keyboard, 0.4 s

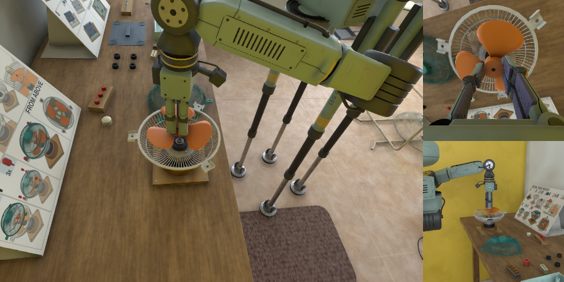R -30 408 390, 0 100 0, -11 0 -99, 34. Base. Camera 575, 8 77 63, 99 -10 0

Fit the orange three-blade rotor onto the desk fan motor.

> f27 x5
